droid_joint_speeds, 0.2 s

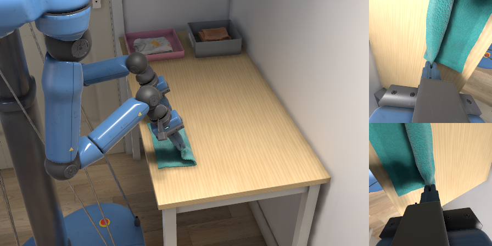R joints -29 -18 131 -13 -89 -64, 378 -103 81, 44 0 -90, 90 1 44, 4. L joints -27 -21 132 -12 -88 -64, 371 117 80, 45 0 -90, -89 -1 -45, 5. Torso joints 667. Base. Camera 149 -1323 1093, 16 79 -60, 98 -20 0

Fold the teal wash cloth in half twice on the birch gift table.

[-0.27, -0.36, 0.00, -0.21, 0.51, 0.36, 0.94, -0.27, -0.37, 0.00, -0.23, 0.49, 0.34, 0.94, 0.000, 0.000, 0.000, 0.00]
